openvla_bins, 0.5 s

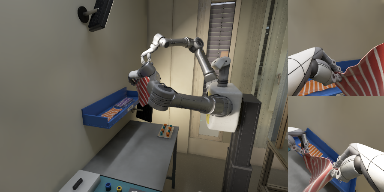R 17 -246 1316, 2 97 25, -99 -2 17, 0, tips 17 44 135, 24 55 136, 7 51 135, -11 52 132. L -66 -108 1227, 2 54 84, 94 28 -20, 0, tips 17 -42 136, 28 -52 135, 7 -54 137, -11 -51 131. Base. Camera 831, -1 -96 -28

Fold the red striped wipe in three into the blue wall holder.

117 135 110 131 116 147 0 128 128 128 128 128 128 128 128 128 128 128 128 118 119 86 96 118 147 0 128 128 128 128 128 128 128 128 128 128 128 128 128 128 128
